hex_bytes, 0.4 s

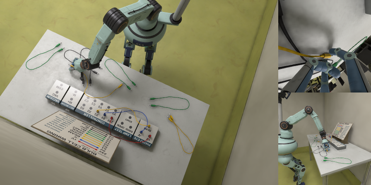R -286 1521 656, -56 79 24, -74 -61 28, 33, tips 0 28 102, 19 11 147, -20 12 146. Base. Camera 1531, 11 95 30, 99 -11 0

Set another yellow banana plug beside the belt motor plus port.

7FA7EB80E800800800C548008008008138028008217EA805800800800
